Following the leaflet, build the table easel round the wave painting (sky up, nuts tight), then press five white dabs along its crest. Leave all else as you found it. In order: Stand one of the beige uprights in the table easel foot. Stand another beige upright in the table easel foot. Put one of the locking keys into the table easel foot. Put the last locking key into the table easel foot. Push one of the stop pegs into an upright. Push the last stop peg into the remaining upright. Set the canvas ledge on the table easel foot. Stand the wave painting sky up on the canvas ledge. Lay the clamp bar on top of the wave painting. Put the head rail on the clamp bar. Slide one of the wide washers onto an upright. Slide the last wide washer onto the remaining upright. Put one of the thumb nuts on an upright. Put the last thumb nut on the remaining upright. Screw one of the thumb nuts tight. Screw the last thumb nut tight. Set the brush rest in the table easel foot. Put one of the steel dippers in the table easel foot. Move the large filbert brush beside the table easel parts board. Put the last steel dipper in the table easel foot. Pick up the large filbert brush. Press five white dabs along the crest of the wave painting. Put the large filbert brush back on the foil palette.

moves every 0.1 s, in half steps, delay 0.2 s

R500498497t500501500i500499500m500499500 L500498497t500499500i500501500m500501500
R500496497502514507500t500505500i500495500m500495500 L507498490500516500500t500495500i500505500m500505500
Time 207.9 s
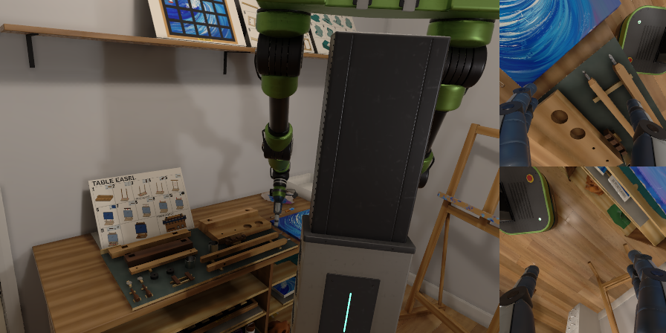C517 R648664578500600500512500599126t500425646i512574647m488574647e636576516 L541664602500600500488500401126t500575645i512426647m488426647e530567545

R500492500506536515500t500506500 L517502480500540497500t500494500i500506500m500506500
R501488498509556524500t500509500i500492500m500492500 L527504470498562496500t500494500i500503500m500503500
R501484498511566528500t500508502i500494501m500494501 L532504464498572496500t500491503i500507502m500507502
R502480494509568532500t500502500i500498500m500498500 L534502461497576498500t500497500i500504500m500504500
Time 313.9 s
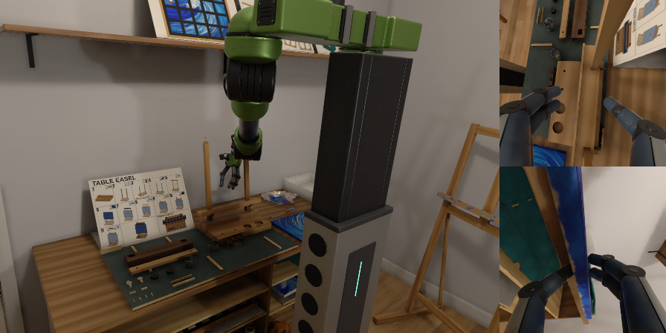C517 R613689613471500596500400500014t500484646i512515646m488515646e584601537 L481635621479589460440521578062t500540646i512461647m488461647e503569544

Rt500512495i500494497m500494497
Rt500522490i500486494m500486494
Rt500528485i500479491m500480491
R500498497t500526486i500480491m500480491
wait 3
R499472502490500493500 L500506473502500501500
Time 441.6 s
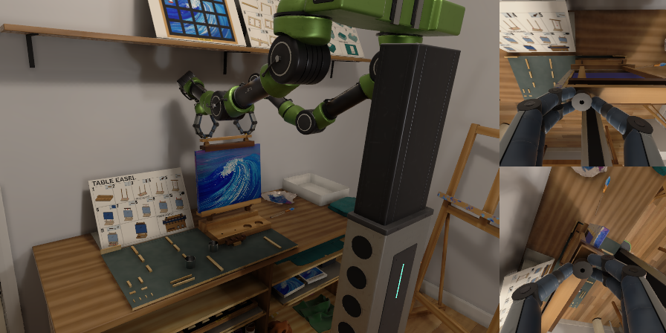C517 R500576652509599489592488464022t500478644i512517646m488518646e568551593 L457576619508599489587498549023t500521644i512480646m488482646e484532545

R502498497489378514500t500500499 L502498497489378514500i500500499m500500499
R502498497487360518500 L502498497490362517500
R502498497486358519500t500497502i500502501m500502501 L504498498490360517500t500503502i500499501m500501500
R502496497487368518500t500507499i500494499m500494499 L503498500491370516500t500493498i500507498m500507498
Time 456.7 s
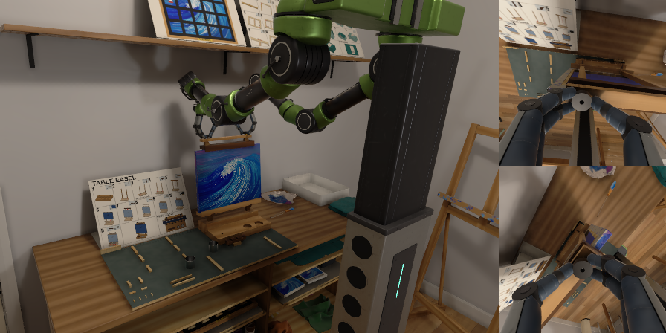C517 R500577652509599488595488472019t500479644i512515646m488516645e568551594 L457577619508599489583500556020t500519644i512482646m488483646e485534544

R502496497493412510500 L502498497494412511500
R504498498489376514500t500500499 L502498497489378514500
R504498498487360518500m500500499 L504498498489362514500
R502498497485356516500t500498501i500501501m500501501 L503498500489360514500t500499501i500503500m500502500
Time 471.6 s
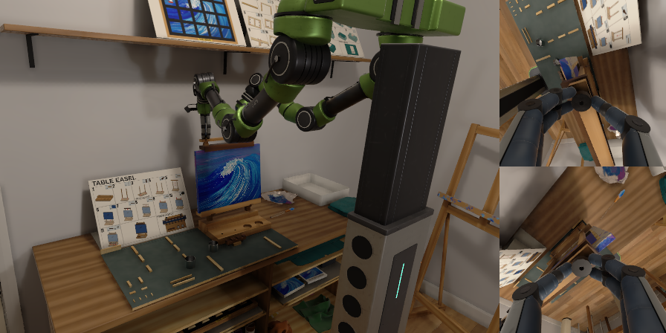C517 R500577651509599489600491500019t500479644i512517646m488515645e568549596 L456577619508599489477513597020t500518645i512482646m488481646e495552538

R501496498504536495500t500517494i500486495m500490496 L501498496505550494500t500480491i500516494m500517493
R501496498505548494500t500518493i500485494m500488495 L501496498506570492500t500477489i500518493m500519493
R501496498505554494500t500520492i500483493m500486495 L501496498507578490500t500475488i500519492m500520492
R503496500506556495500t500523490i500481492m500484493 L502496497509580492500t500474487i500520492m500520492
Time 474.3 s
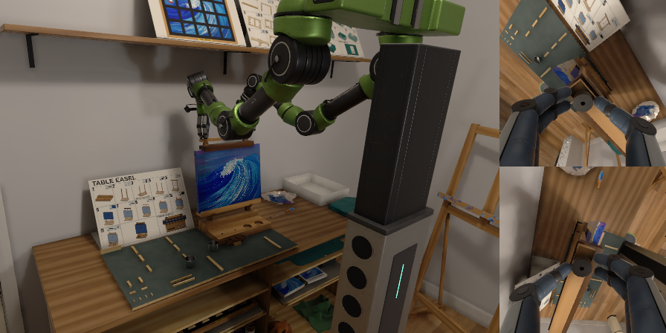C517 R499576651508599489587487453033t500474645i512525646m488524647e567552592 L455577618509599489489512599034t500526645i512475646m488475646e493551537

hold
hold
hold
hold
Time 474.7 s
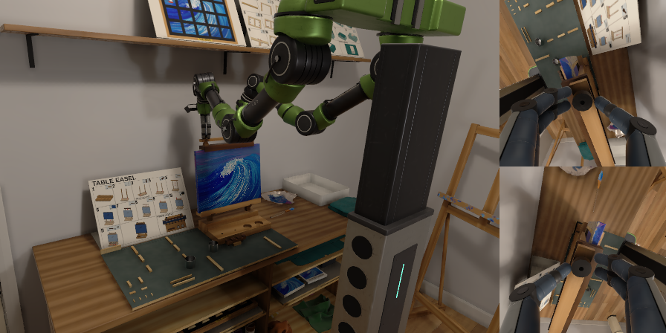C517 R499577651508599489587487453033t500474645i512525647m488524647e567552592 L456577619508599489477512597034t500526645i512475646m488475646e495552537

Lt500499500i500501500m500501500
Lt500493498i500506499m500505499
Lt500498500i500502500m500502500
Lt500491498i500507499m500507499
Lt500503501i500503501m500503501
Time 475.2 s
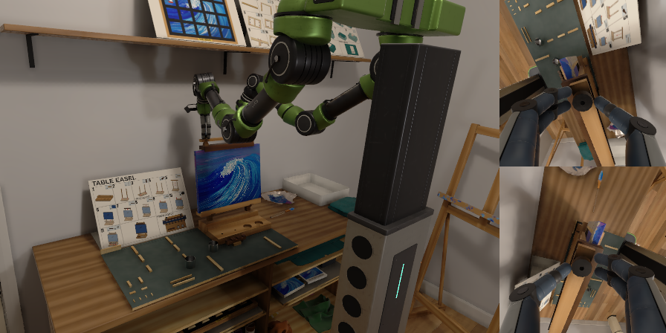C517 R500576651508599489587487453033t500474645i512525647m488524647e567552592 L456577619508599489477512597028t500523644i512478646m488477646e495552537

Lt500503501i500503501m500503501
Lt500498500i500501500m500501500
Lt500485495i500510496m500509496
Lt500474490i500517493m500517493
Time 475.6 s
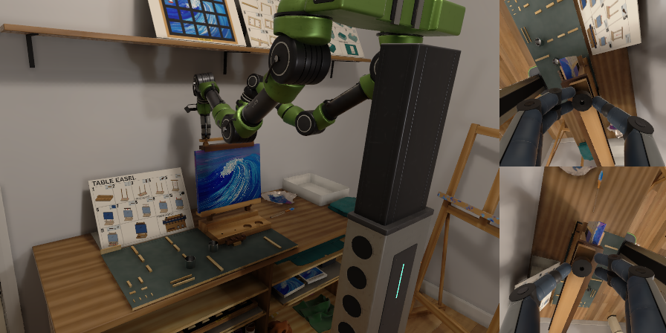C517 R499577651508599489587487453033t500474645i512525647m488524647e567552592 L456577619508599489477512597025t500523645i512481647m488481646e495552537

Lt500474488i500520492m500519492
L501498498500510500500i500520492m500520493
L501496498501526498500m500520492
L501496498504542495500
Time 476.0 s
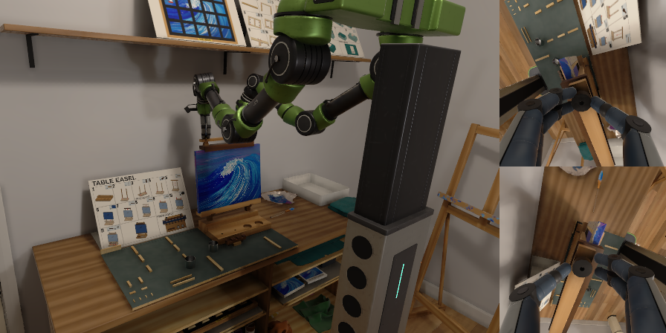C517 R500577651508599489587487453033t500474645i512525647m488524647e567552592 L456577619508599489477512597019t500518644i512483646m488482645e495552537

L501496498505552494500
L501498498505556494500
L502496497505556494500
L502496497506548495500
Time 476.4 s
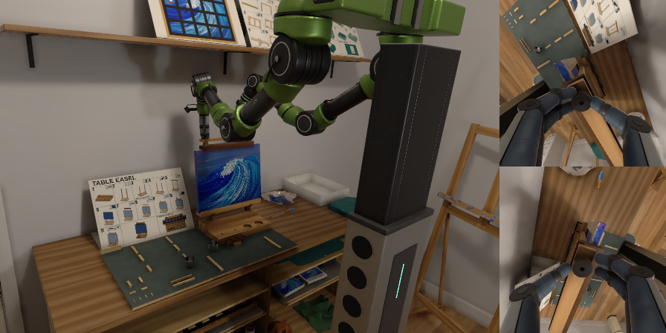C517 R500576651508599489587487453033t500474645i512525647m488524647e567552592 L456577619508599488500512599018t500518644i512482646m488483645e492550538

hold
Li500522491
L501498498501506498500
hold
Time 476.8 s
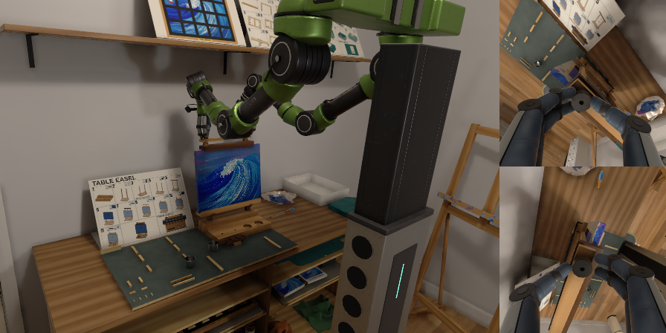C517 R499577651508599489587487453033t500474645i512525647m488524647e567552592 L456577619508599489524509597018t500518644i512482646m488484645e491549538

hold
hold
hold
hold
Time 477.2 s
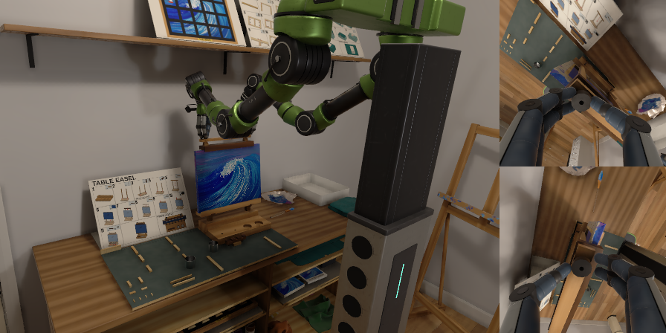C517 R500576651508599489587487453034t500474645i512525647m488525647e567552592 L456577619508599489524509597019t500519644i512482646m488483645e490548538

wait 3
Rt500498500i500501500m500502500 Lt500488495i500511496m500509497
Lt500501500i500501500m500501500
Ri500502500m500502500 Lt500501500i500499500m500499500
Lt500502500i500498500m500497500
Rt500499500m500501500 L500498497t500503500i500497500m500496500
Li500497500m500496500
hold
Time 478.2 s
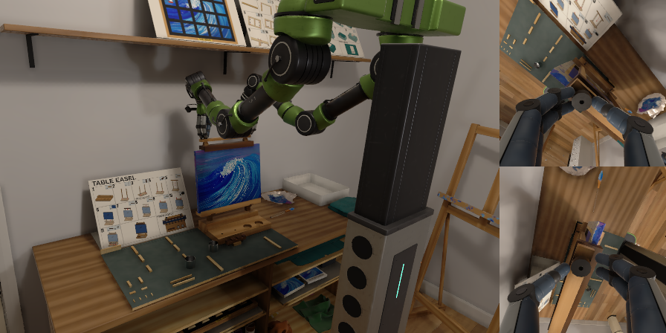C517 R500576651508599489587487453037t500472645i512527647m488527647e567552592 L456577619508599489525508596025t500522644i512479646m488481646e490548538

Lt500500499
Lt500503500i500496500m500496500
Lt500504501i500496500m500495501
Lt500505502
Li500498500
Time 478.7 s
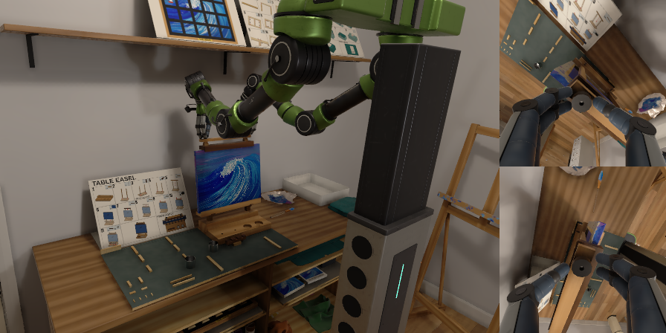C517 R499576651508599489587487453038t500472645i512527647m488527647e567552592 L455577619508599489525508596033t500525644i512475646m488476646e490548538

R501484498 L501484498m500498500
R498460499 L500460500
R499446484503492502500t500492500i500508500m500508500 L500440487502500501500t500501500i500499500m500498500
R503450455505476506500 L505438464509500502500
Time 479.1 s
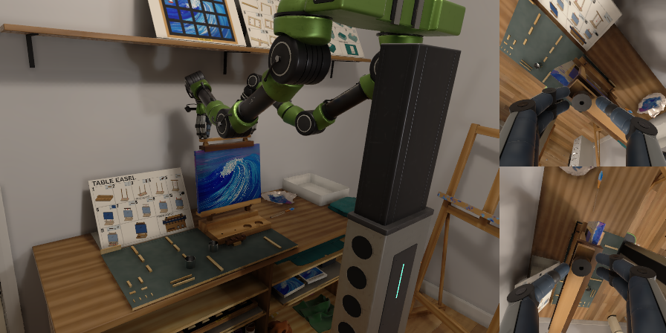C517 R499575651508599489587487453038t500472645i512527647m488527647e567551592 L455575619508599489526508596038t500528646i512473646m488473647e490547539

R510474416507460510500t500493500i500508500m500508500 L510460426510500503500t500502500i500498500
R517502380509452512500t500489500i500511500m500511500 L516490388512500501500m500499500
R520532358508450509500t500493500i500507500m500507500 L517524363509498502500t500502500i500498500m500498500
R521556354508452506500t500487500i500513500m500513500 L517552353
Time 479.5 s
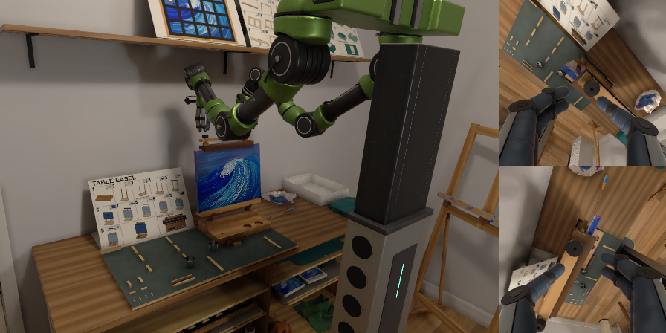C517 R500570638504600495596494472060t500461645i512538647m488538647e568557587 L457568607507600495525503597042t500530646i512471647m488472647e490554533

R520576358505454504500t500495500i500505500m500505500 L514572356502498501500
R518588364505454504500t500489500i500512500m500512500 L515582362500498503500t500501500i500499500
R518596369503456502500t500495501i500505500m500505500 L517588366500498503500t500501500i500499500m500499500
R519596370505456504500t500488501i500513500m500513500 L517588366500498503500
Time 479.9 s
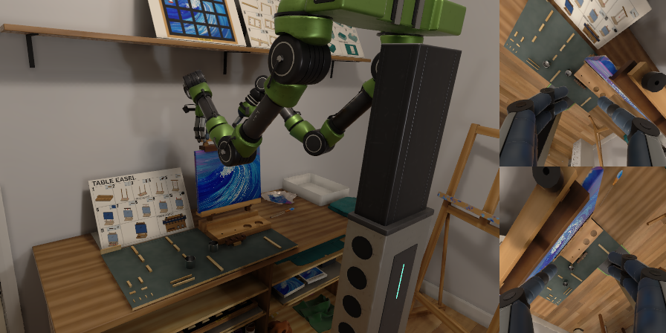C517 R503580618503600500600497495077t500452645i512546647m488546647e576571573 L458577587506600498524501597044t500531646i512470647m488470647e496570516

R521596371505458504500t500495500i500505500m500505500 L518586364500498503500t500501500i500498500m500498500
R521596371505458504500t500488500i500512500m500512500 L518584364500496503500t500501500
R522596369505458504500i500509499m500509499 L520584365500496503500i500499500m500499500
R522596369505458504500 L522584367500496503500
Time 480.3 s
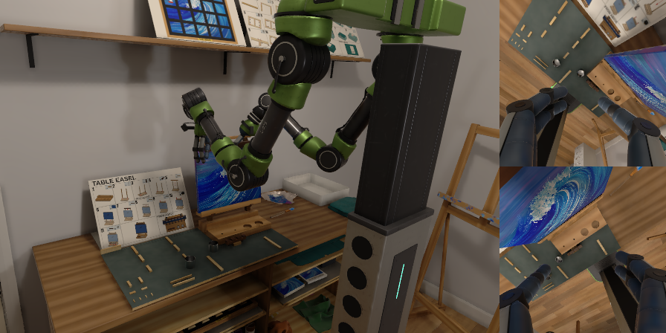C517 R506598594500600504597499523102t500440646i512559647m488559647e588581558 L461594562504600499522500597046t500532646i512469647m488469647e507582496

R524594371504458505500 L522584367500496503500
R525594372504458505500 L524582366499494504500
R523578395504464505500i500501500m500501500 L524582366499494504500
R516548435 L527580366501494506500
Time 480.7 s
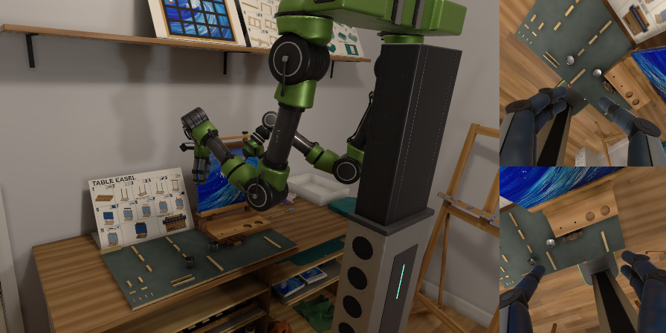C517 R509614572497600507589500546112t500435646i512564646m488564646e601587547 L464608539502600500520500598047t500532646i512469647m488469647e522588479

L525566389
R502504494 L517540430499496504500
hold
hold
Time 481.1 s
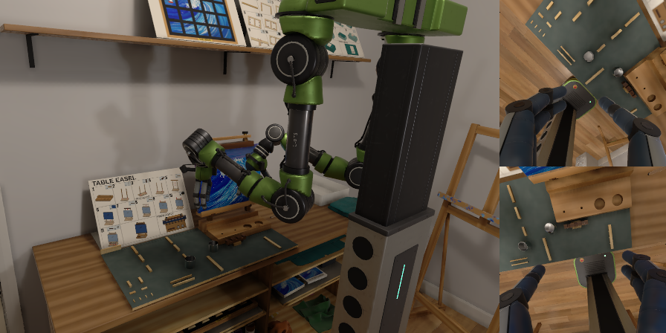C517 R511618566495600507585500552113t500435646i512565646m488565646e606588544 L468618523500600501517499598047t500532646i512469647m488469647e538588469

hold
hold
B501500500
B508502500
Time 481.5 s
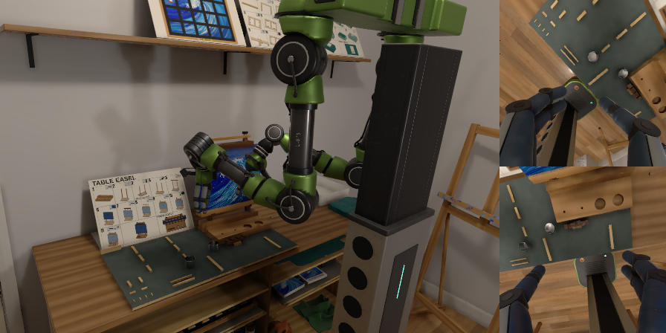C517 R510619567495600507586501552113t500435646i512565646m488565646e606588544 L467618522499600500517500599047t500532646i512469647m488469647e539588469

B521504500
B534507499
B540507499
B536507499
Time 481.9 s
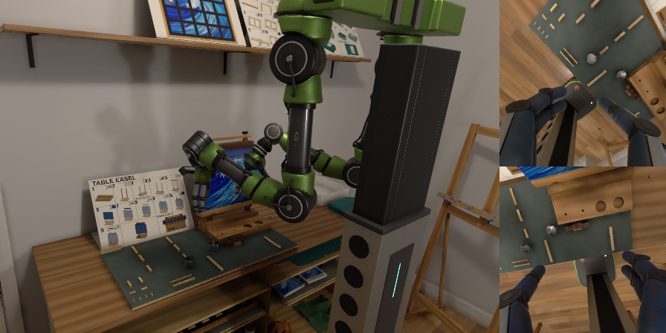C517 R505618572494600507586501552113t500435646i512565646m488565646e601588549 L461618528499600501517500599047t500532646i512469647m488469647e533588474

B525505500
hold
L516490485502500501500
hold
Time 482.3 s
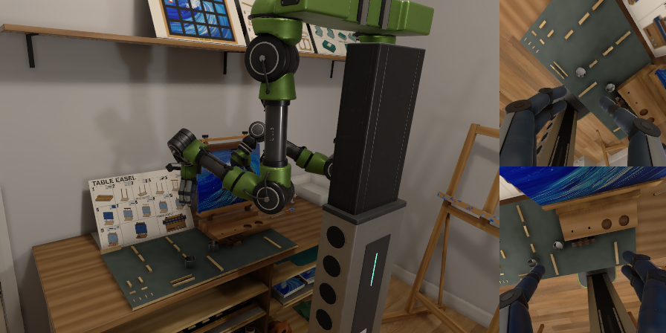C517 R495619581496600506586500552113t500435646i512565646m488565646e592588556 L452619536500600500517500599047t500532646i512469647m488469647e525588481

hold
hold
hold
L494504508
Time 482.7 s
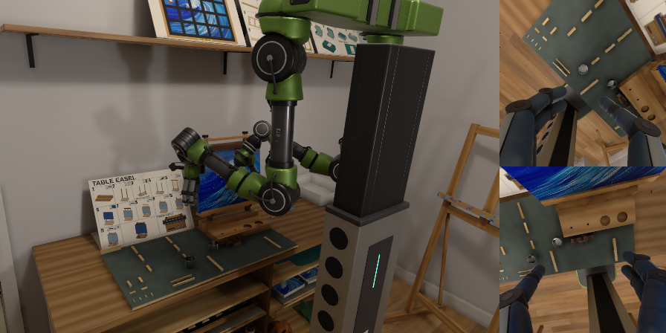C517 R498618578495600507586501552113t500435646i512565646m488565646e593588556 L455618534499600500517500599047t500532646i512469647m488469647e525588481

hold
hold
hold
hold
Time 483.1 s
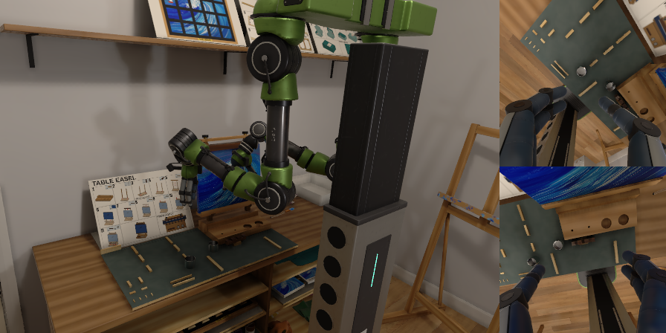C517 R497618579495600507586501552113t500435646i512565646m488565646e593588556 L454618535500600500517500599047t500532646i512469647m488469647e525588481

hold
hold
R500502500 L500502500
R501506498e500508500 L501506498e500508500
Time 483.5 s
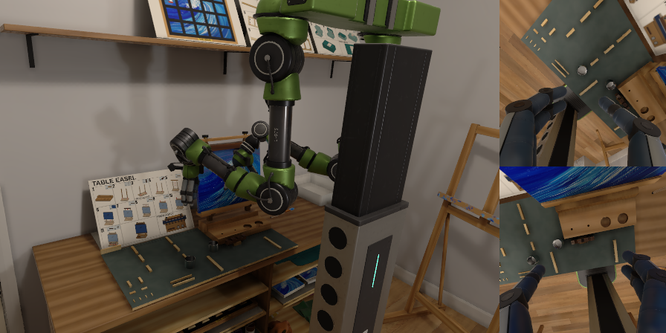C517 R497619579495600507586501552113t500435646i512565646m488565646e593588556 L454618535500600500517500599047t500532646i512469647m488469647e525588481

R505516496e500518500 L505516496e500518500
R504530498e500534500 L504530498e500534500
R504544498e500544500 L504544498e500546500
R503556500e500552500 L502556501e500552500
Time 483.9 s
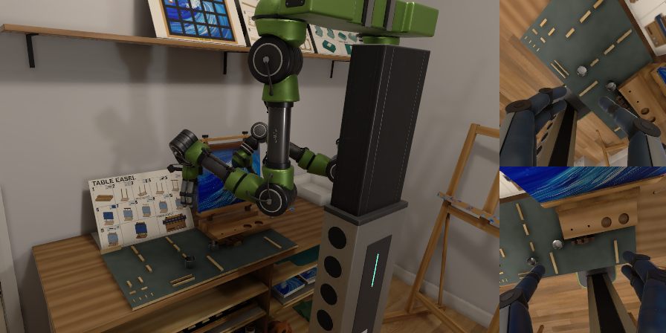C517 R497621579495600507586501552113t500435646i512565646m488565646e593590556 L454621534500600500517500599047t500532646i512469647m488469647e525591481

R502564501e503554500 L502564501e501554498
R502562501e501554498 L503562500e501554498
R503558500e500554500 L501556498e501554498
R504552498e500554500 L501552498e500554500
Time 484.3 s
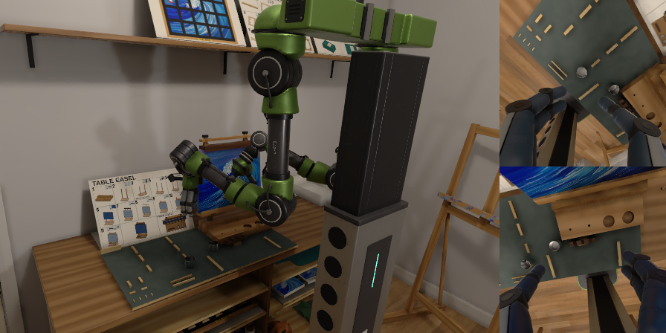C517 R497631579495600507586501552113t500435646i512565646m488565646e593599556 L454631535500600500517500599047t500532646i512469647m488469647e526599481

R502552497e500554500 L501552498e499554502
R501554498e500554500 L503554500e500554500
R501552498e499554502 L503552500e500554500
R502552501e499554502 L503552500e500554500
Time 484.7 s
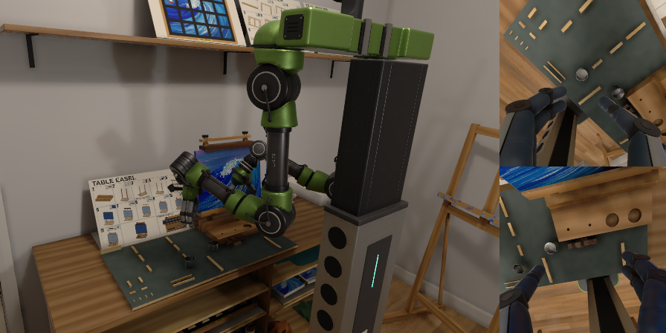C517 R497640579495600507586501552113t500435646i512565646m488565646e593608556 L454640535500600500517500599047t500532646i512469647m488469647e526608481

R503552500e500554500 L503552500e500554500
R503554500e500554500 L503552500e500554500
R503552500e500554500 L501552498e499554502
R501550498e499554502 L501550498e499554502
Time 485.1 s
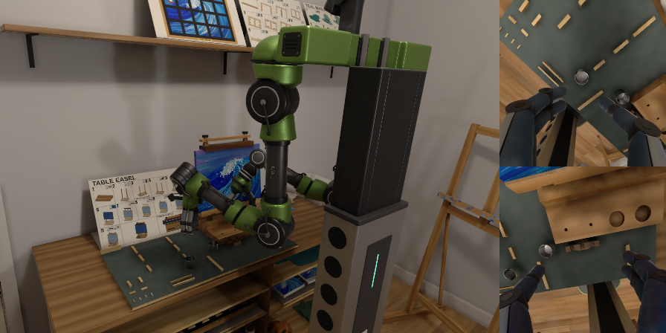C517 R497649579495600507586501552113t500435646i512565646m488565646e593617556 L454649535500600500517500599047t500532646i512469647m488469647e526617481

R501550498e499554502 L501550498e499554502
R501552498e499554502 L503552500e500554500
R503554500e500554500 L503552500e500554500
R503552500e500554500 L503552500e499554502
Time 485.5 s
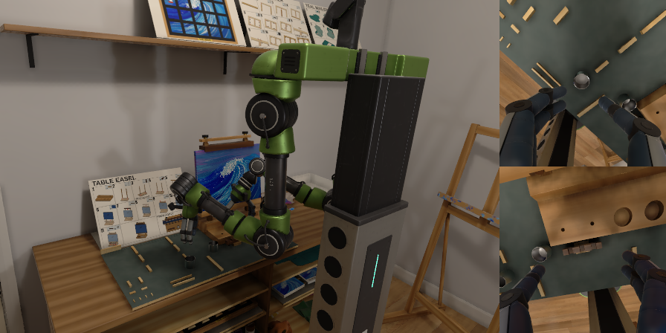C517 R497658579495600507586501552113t500435646i512565646m488565646e593626556 L454658535500600500517500599047t500532646i512469647m488469647e526626481

R503544500e497554500 L501544498e496554502
R503532500e496546502 L501534498e496548502
R501518498e496530502 Le496532502
hold
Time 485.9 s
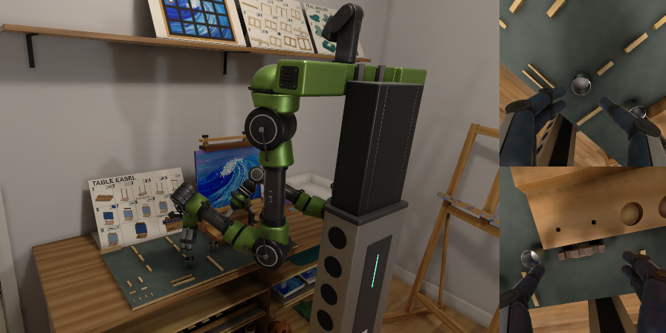C517 R497667579495600507586501552113t500435646i512565646m488565646e593635556 L454667534500600500517500599047t500532646i512469647m488469647e526635481

hold
L503500500
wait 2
R500522500
R498540499
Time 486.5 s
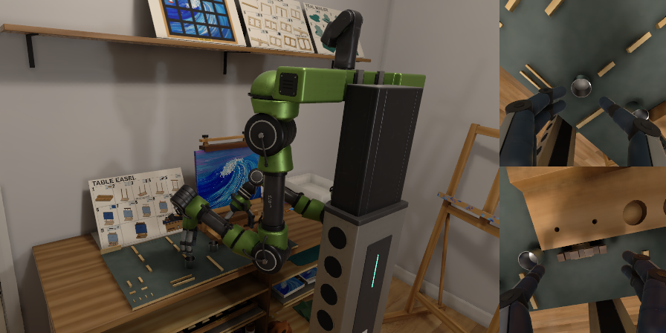C517 R497667579495600507586501552113t500435646i512565646m488565646e593636556 L454667535500600500517500599047t500532646i512469647m488469647e525637481

R500554497
R500554497
R501550498
R501544498
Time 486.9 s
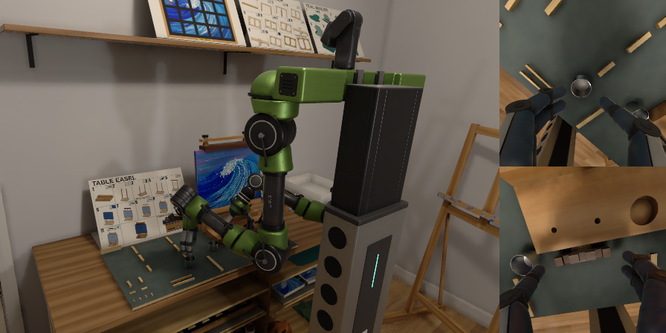C517 R496675578495600507586500552113t500435646i512565646m488565646e594637555 L454667535500600500517500599047t500532646i512469647m488469647e525637481

R501530498
hold
hold
R503500500t500503499i500495500m500495500
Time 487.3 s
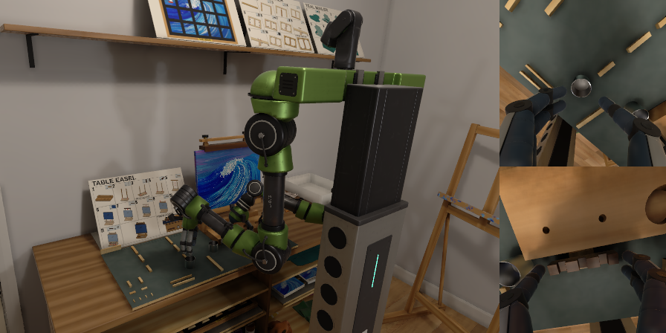C517 R496680578495600507586501552113t500435646i512565646m488565646e595637555 L454667535500600500517500599047t500532646i512469647m488469647e525637481

Rt500511499i500487500m500487500
Ri500487500
Rt500502500i500498500m500499500
Rt500505501i500496501m500498501
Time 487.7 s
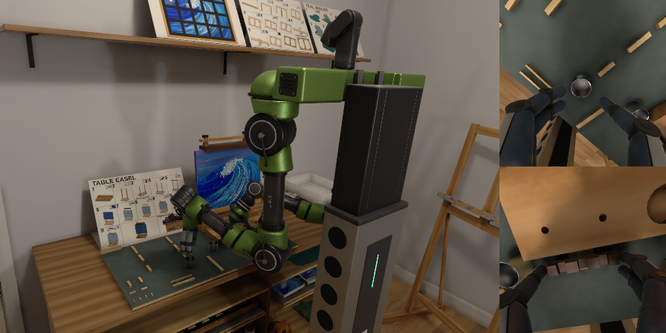C517 R496680578495600507586501552096t500442645i512556646m488555646e595637555 L454667535500600500517500599047t500532646i512469647m488469647e525637481

Rt500511501i500491501m500493501
Rt500517501i500486501m500487501
Ri500485501
Rt500517500i500480501m500490500
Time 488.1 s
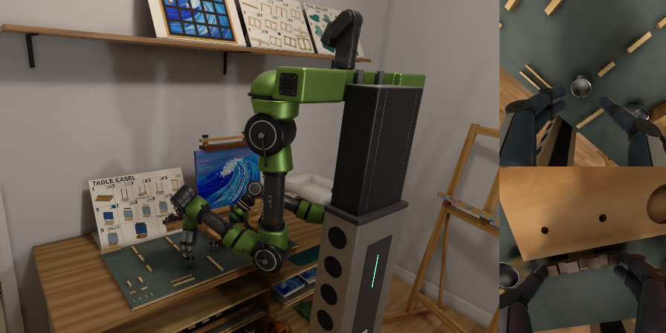C517 R496680578495600507586501552089t500446646i512557646m488547647e595637555 L454667535500600500517500599047t500532646i512469647m488469647e525637481

Ri500478500m500493499
hold
Rt500511500i500482501m500501500
Rt500507500i500485501m500505500
